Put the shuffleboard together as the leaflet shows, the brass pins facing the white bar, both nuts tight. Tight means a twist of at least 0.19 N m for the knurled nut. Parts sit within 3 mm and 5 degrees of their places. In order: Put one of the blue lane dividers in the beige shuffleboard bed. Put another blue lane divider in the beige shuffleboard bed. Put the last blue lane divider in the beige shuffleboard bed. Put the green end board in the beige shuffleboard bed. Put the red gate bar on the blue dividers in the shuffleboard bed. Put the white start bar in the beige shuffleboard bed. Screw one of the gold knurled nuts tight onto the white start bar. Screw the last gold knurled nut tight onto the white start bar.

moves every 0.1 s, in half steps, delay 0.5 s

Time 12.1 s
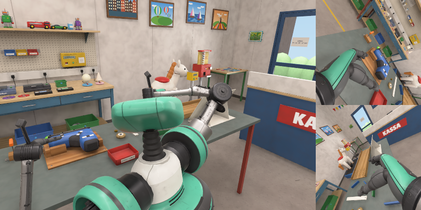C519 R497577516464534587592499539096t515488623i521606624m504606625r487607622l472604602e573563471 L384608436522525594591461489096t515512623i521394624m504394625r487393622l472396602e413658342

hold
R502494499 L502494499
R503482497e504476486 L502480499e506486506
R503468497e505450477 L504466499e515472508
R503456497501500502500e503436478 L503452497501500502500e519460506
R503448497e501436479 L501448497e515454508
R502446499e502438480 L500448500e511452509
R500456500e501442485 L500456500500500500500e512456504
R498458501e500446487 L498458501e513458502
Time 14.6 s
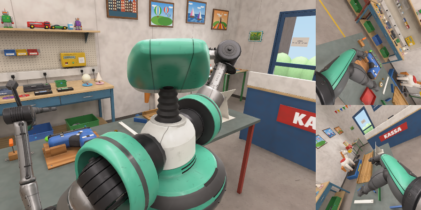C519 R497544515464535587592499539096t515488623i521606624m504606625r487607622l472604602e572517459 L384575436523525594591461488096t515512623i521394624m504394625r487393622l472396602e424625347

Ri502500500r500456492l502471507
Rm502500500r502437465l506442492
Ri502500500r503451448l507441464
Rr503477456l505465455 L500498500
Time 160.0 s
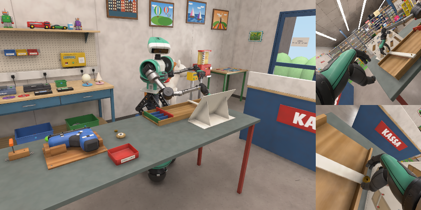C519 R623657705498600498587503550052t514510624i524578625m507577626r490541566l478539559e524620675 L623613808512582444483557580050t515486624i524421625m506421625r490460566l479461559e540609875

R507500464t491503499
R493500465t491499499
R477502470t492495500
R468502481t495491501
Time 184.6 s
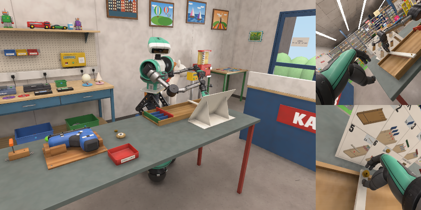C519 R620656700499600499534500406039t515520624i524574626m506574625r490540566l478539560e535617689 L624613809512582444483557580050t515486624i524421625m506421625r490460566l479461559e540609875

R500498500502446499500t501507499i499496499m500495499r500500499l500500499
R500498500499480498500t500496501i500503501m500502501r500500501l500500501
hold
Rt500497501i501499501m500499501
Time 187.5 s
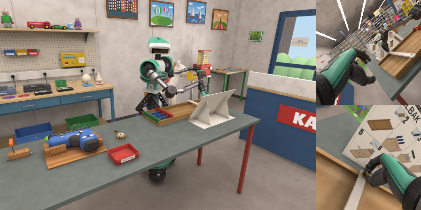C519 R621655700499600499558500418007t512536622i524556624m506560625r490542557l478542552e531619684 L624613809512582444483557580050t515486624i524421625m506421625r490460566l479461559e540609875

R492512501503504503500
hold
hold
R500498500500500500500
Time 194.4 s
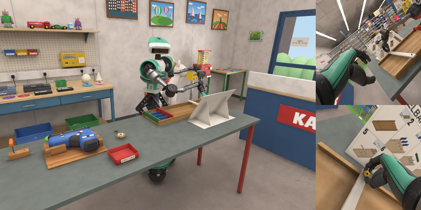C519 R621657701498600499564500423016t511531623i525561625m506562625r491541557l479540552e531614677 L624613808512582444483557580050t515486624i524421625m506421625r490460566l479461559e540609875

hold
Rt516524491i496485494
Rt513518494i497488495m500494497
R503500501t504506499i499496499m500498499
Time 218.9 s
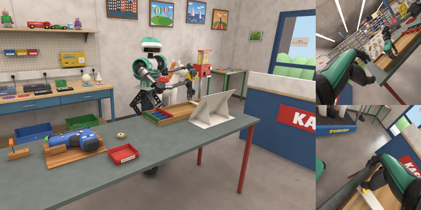C519 R587656762498600498550503587050t519513625i524578625m506578625r490540566l478539560e506613700 L605613833510582444486557581050t515486624i524421625m506421625r490460566l479461559e523609902

R470500480t499488501
R465502495t503487501
R468502511t507489502
R474502523t509495501
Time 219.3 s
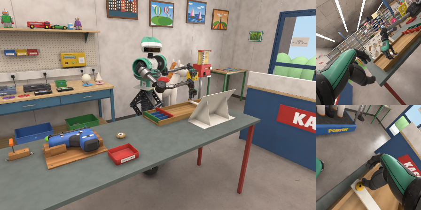C519 R591656760498600498550502587040t517523623i524578625m506578625r490540566l478539560e508612701 L605613833510582444486557581050t515486624i524421625m506421625r490460566l479461559e523609902

R489500531t507500501
R504502530t505503500
R518502523t501505500
R528500514t499506500
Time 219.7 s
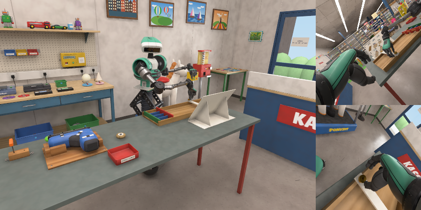C519 R588656755499600498550502587045t506518623i524578625m506578625r490540566l478539560e503613697 L605613833510582444486557581050t515486624i524421625m506421625r490460566l479461559e523609902

R529498499
R527498485t495505499
R520500472t493502499
R510500465t492499499
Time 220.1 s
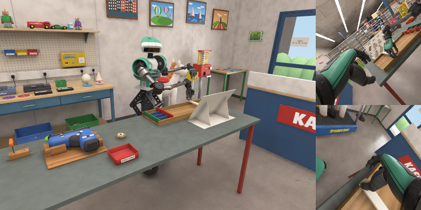C519 R584656760498600498550502587053t516510625i524578625m506578625r490540566l478539560e503614698 L605613833510582444486557581050t515486624i524421625m506421625r490460566l479461559e523609902

R494502464t493495500
R481500468t495490501
R469500475t499487502
R461502483t503486502
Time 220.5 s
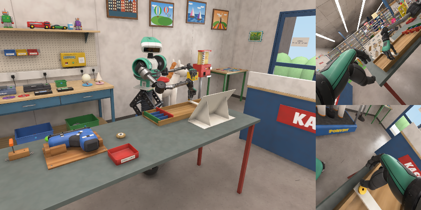C519 R590656761498600498550502587044t520519624i524578625m506578625r490540566l478539560e507613702 L605613833510582444486557581050t515486624i524421625m506421625r490460566l479461559e523609902

R470504493t506488502e479500480
Rt506496501
Rt503502500
Rt502505500
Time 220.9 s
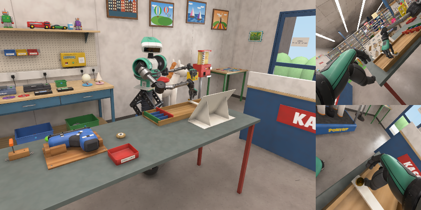C519 R591656756499600498550502587037t511526622i524578625m506578625r490540566l478539560e506613699 L605613833510582444486557581050t515486624i524421625m506421625r490460566l479461559e523609902

hold
hold
R502498506
R504500511
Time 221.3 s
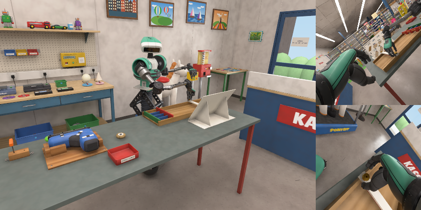C519 R585656753499600498550502587052t513510625i524578625m506578625r490540566l478539560e502613695 L605612833510582444486557581050t515486624i524421625m506421625r490460566l479461559e523609902

R497500518
R492500526t500503499
R494500532
R502500533t500507499
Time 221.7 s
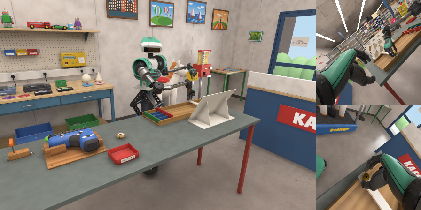C519 R585657753498600498550502587048t515515625i524578625m506578625r490540566l478539560e502613696 L605613833510582444486557581050t515486624i524421625m506421625r490460566l479461559e523609902

R517500526
R530500515t499506500
R532500500
R527500485
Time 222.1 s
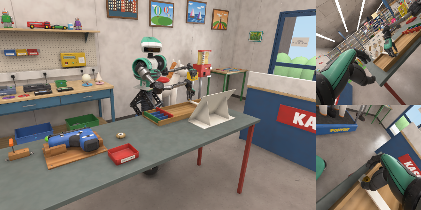C519 R585657756498600498550502587051t515512625i524578625m506578625r490540566l478539560e502613697 L605613833510582444486557581050t515486624i524421625m506421625r490460566l479461559e523609902

R517500475t499498500
R506500468
R492500469t499493500
R481500473498500501500t500490501
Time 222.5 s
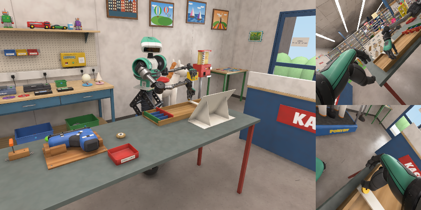C519 R586657762498600498550502587046t517517624i524578625m506578625r490540566l478539560e506613701 L605613833510582444486557581050t515486624i524421625m506421625r490460566l479461559e523609902

R470502485t502488501
R465502497t505486502
R466502511t509489502
R473502526t510495501
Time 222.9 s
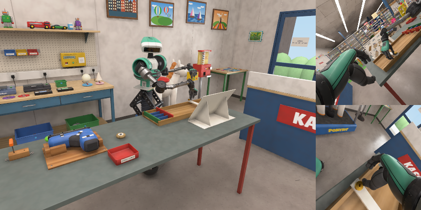C519 R592657759498600498550502587041t515522624i524578625m506578625r490540566l478539560e508612701 L605613833510582444486557581050t515486624i524421625m506421625r490460566l479461559e523609902

R489500531500502500500t506500500
R504500532t501504500
R518502523t498506500
R527502512t497506500
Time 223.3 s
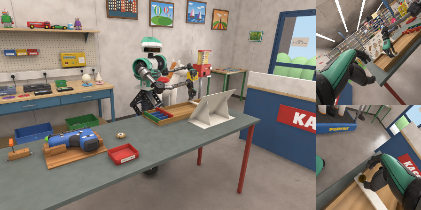C519 R588657754498600497550503587049t508513624i524578625m506578625r490540566l478539560e504613697 L606613833510582444486557581050t515486624i524421625m506421625r490460566l479461559e523609902

R529500499
R527498487t494504499
R519498475
R510500467t492498499
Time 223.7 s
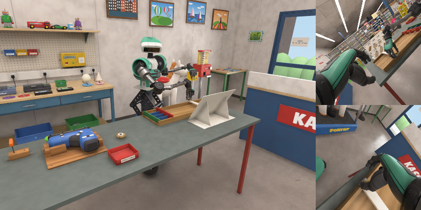C519 R585657760498600497550503586053t519510625i524578625m506578625r490540566l478539560e503614699 L605613833510582444486557581050t515486624i524421625m506421625r490460566l479461559e523609902

R494502464t493495500
R481500468t495491501
R470500480t499488501
R465502497t502487502
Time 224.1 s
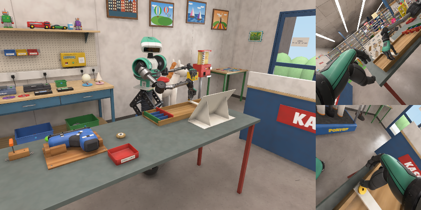C519 R590657761498600498551503586044t520519624i524578625m506578625r490540566l478539560e508613702 L605613833510582444486557581050t515486624i524421625m506421625r490460566l479461559e523609902

R468502512t506490501
R476502525t509496501e493502492
R491500530t508501501
R504500530t506504501
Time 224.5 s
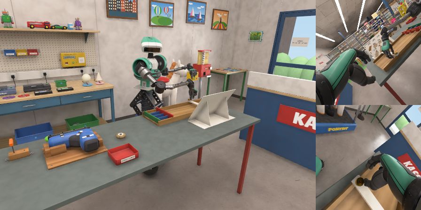C519 R590657756499600498550503586039t509524623i524578625m506578625r490540566l478539560e506613700 L605613833510582444486557581050t515486624i524421625m506421625r490460566l479461559e523609902

R518500523t502506500
R525502513t499506500
R527500500t497505499
R527498487t495504499
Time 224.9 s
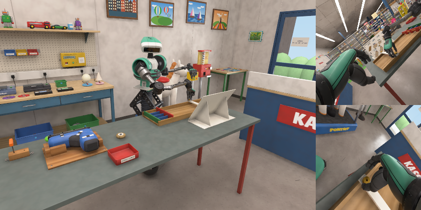C519 R584657757499600498550503586055t512508624i524578625m506578625r490540566l478539560e502614697 L605613833510582444486557581050t515486624i524420625m506421625r490460566l479461559e523609902

R523498480t493502499
R513500477t492499500
R504502461t494496500
R495500451t496495501
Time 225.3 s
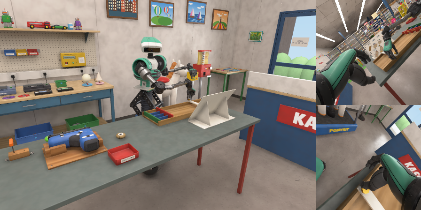C519 R587657762498600498550503586049t520514625i524578625m506578625r490540566l478539560e506613700 L605613833510582444486557581050t515486624i524421625m506421625r490460566l479461559e523609902

R470500466t499493501
R453498490t502498500
R465498501t503500500
hold
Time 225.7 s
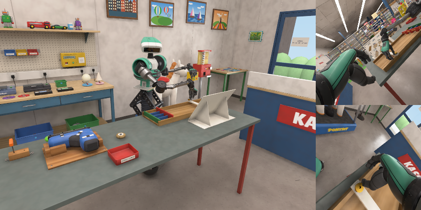C519 R592657760498600498551503586042t515521624i524578625m506578625r490540566l478539560e508612702 L605613833510582444486557581050t515486624i524421625m506421625r490460566l479461559e523609902

Rt502500500
hold
hold
hold
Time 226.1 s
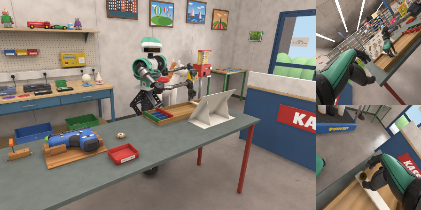C519 R586657753499600498550503586047t512515624i524578625m506578625r490540566l478539560e503613696 L605613833510582444486557581050t515486624i524421625m506421625r490460566l479461559e523609902

R502498506
R504498513
R498500520
R490500527
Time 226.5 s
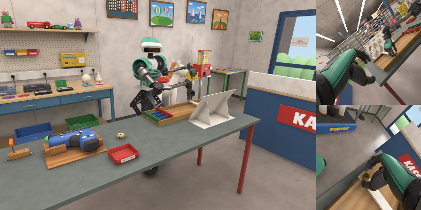C519 R585657753498600498550503586047t515516624i524578625m506578625r490540566l478539560e502613696 L605613833510582444486557581050t515486624i524421625m506421625r490460566l479461559e523609902

R492500532t501505500
R502500533t500506500
R513500527t499507500
R524500515
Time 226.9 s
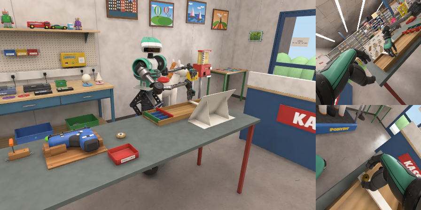C519 R585657754498600497550503586049t515514624i524578625m506578625r490540566l478539560e502613696 L605613833510582444486557581050t515486624i524421625m506421625r490460566l479461559e523609902

R540500500
R548500486t500499500
R527500462t500498500
R496498444
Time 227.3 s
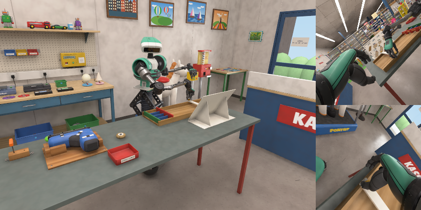C519 R584657760498600498550503586048t516515624i524578625m506578625r490540566l478539560e503614698 L605613833510582444486557581050t515486624i524421625m506421625r490460566l479461559e523609902

R463498457t500498500
R444498485e457506459
R460500499
R486500502
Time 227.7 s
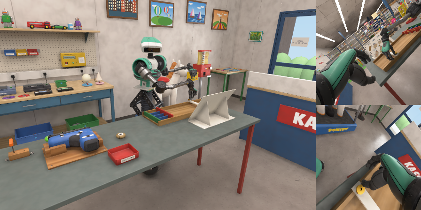C519 R592657761498600498550503586044t515518624i524578625m506578625r490540566l478539560e509612703 L605613833510582444486557581050t515486624i524421625m506421625r490460566l479461559e523609902

hold
hold
hold
hold
